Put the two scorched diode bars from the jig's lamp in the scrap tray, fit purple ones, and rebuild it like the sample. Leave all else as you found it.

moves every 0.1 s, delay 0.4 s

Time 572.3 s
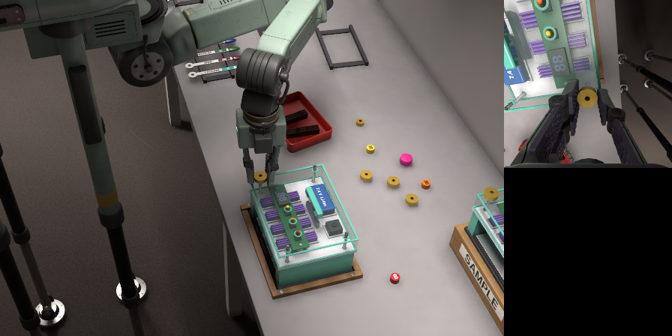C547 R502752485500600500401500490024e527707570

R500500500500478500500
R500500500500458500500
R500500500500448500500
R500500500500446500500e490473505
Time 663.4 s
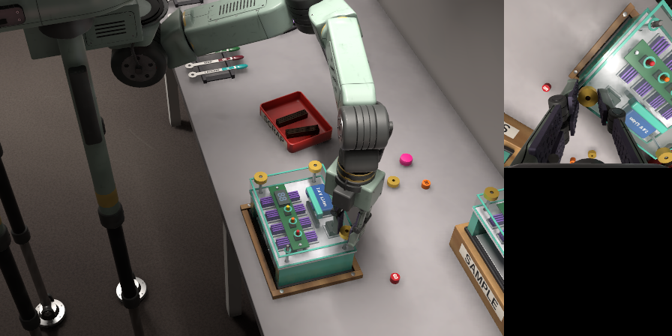C547 R541752452500600500417500556024e528694541

R499500501500523501500
R499500501500543500500
R500500501500553500500
R500500501501555500500
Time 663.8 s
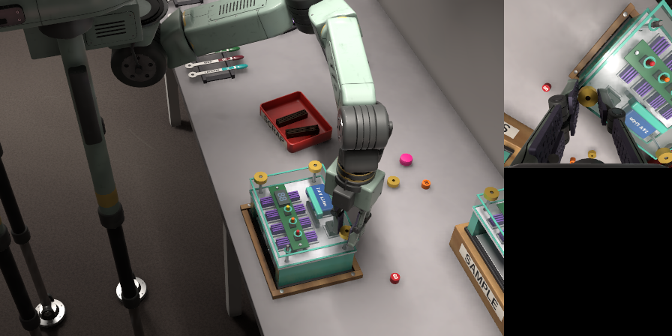C547 R541752452501600500417500556023e528694541

R500500501501555500500
R500500501500555500500
R500500501500556500500
R500500501501556500500
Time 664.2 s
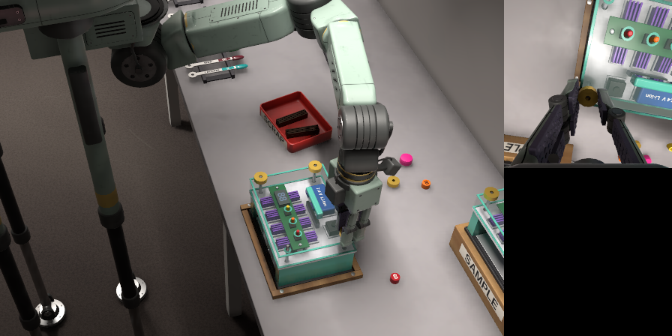C547 R541752452500600500465500594023e529697541

R500500500501555500500e503513498
R500500500500555500500
R500500500500555500500
R500500500501555500500
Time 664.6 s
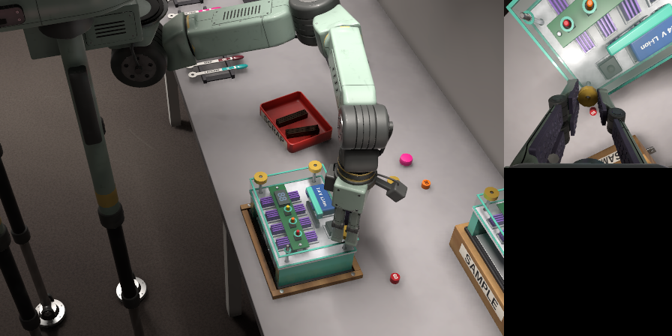C547 R541752452500600499545500590023e530701541

R500500500500554500500
R500500500500555500500
R500500500500555500500e499494500
R500500500500556500500
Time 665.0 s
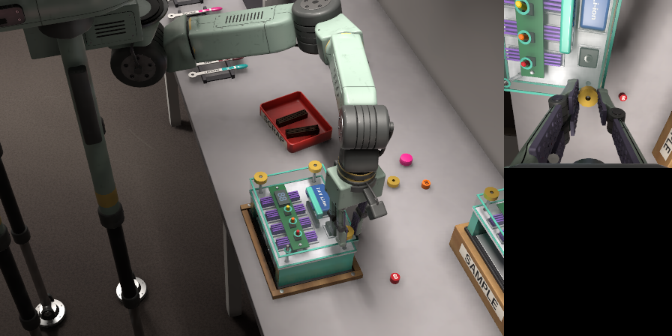C547 R541752452500600500596500529023e531706540

R500500500500556500500
R500500500500555500500
R500500499500555500500
R500500499500554500500e498492502
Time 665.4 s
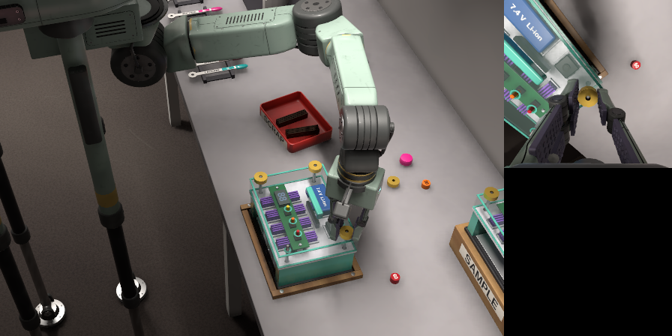C547 R541752452500600500587500451023e531707540

R500500500500556500500
R500500500500556500500
R500500500500555500500
R499500500500555500500
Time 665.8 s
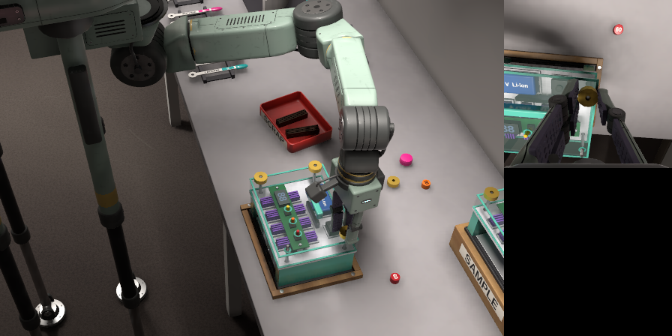C547 R541752452500600500525500403023e531708540

R499500500500555500500
R499500500500551500500
R499500500500532500500
hold
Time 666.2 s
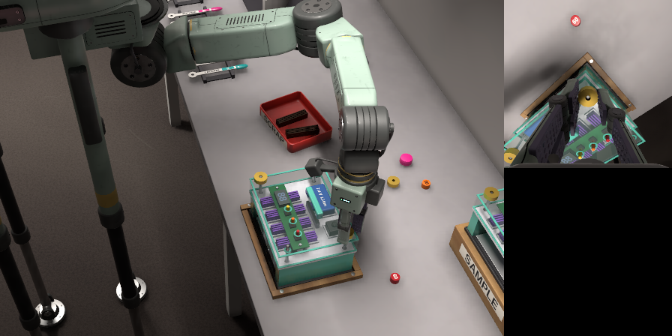C547 R541752452500600500446500416023e531708540

R499500500500502500500
hold
hold
R499500500500500500510
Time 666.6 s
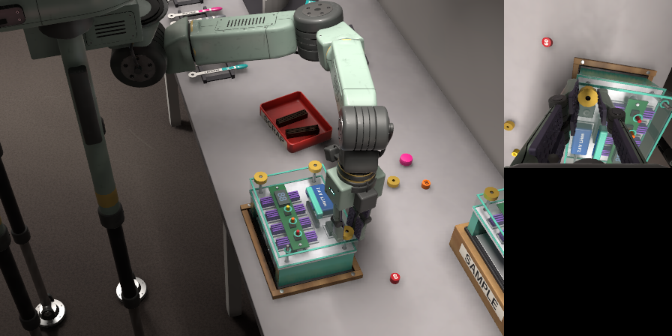C547 R541752452500600500408500460023e532710539

hold
hold
R500500500500499500500
R501500500500496500500
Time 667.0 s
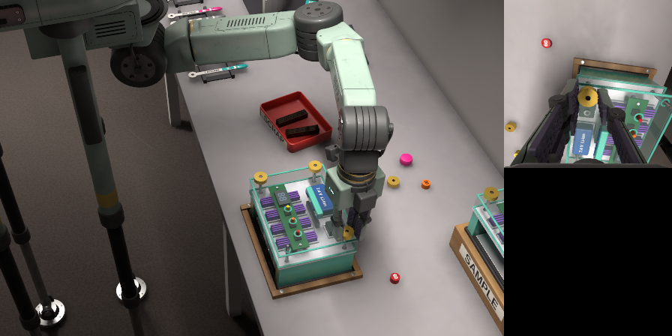C547 R541752452500600500408500461023e532710539

R500500500500477500500
R500500500500457500500e496480504
R500500500500448500500
R501499500500447500500
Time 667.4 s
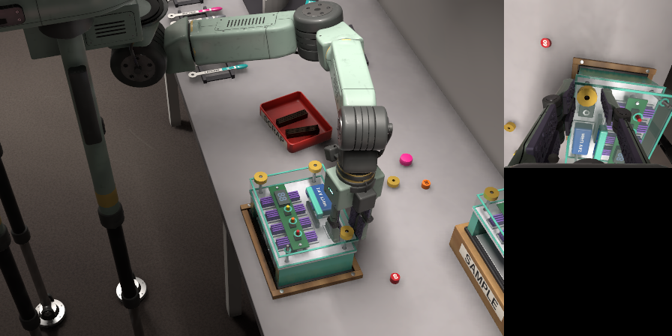C547 R540752452500600500408500460033e532710539

R501500499499446500500
R501500500500446500500
R500500500500446500500
R500500500500446500500e499496501
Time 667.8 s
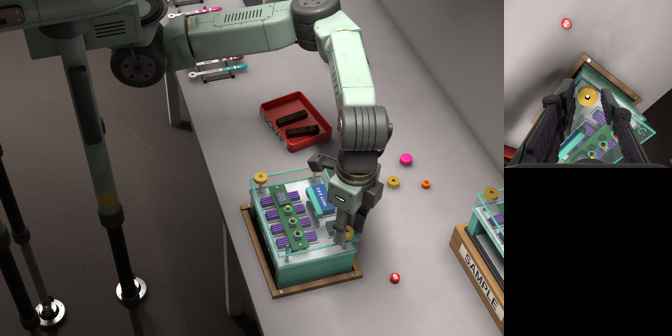C547 R540752451500600500449500414033e531704540

R500500500500446500500
R500500500500447500500
R500500500500445500500
R500500501500446500500
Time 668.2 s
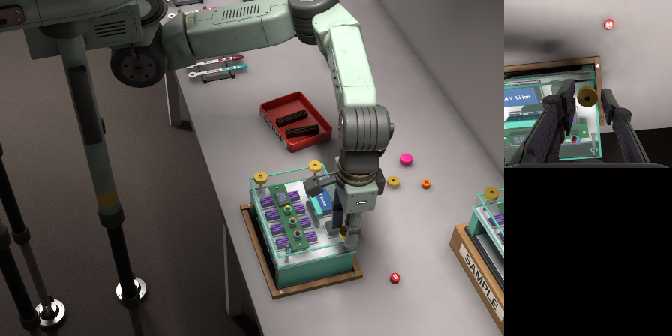C547 R541752451500600500526500404033e530700540

R501500501500446500500
R500500500500445500500
R500500500500445500500e498494501
R500499500500445500500e501504501
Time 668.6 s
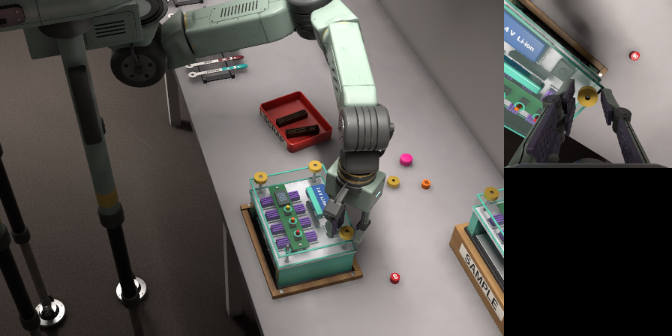C547 R541752451500600500587500452033e529697541

R500500501500445500500e502506501
R500500500500445499500
R500500500500447499500e500499500
R500500500500446500500e502505500
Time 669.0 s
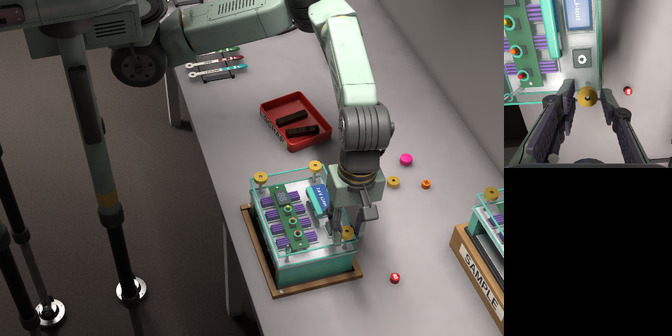C547 R541752452500600500596500529033e527693541

R500500500500445500500
R500500500500446500500e499498501
R499500500500446500500e501503500
R500500500500446500500
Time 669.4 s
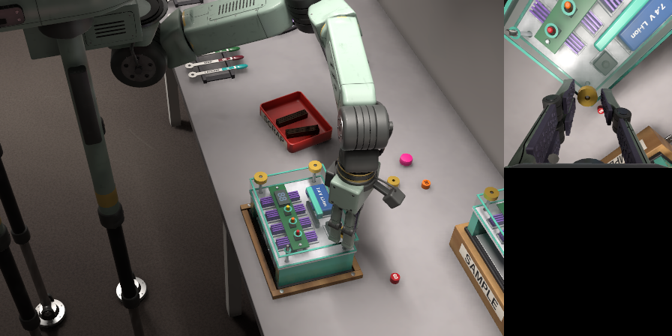C547 R541752452500600500545500589033e527694541

R500500500500446500500e500499500
R500499500500450500500e501503501
R500500500500467500500
R500501500500487500500
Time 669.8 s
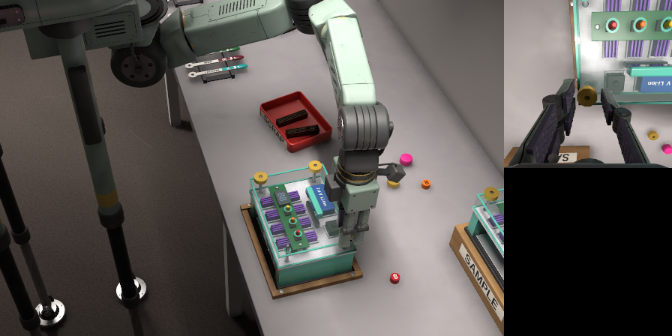C547 R541752452500600500466500594033e528694541

hold
R500500500500501500484
hold
R500500500500500500500
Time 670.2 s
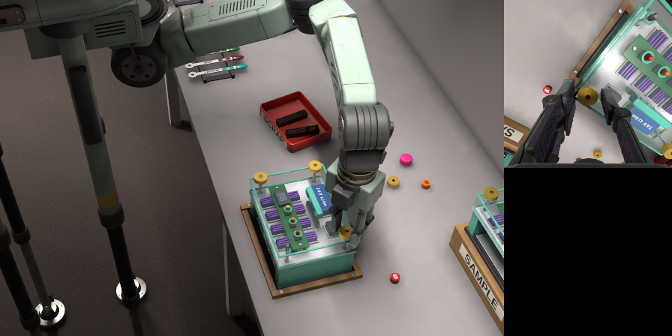C547 R541752452500600500420500560033e528694541

hold
hold
hold
R500500500500500500490
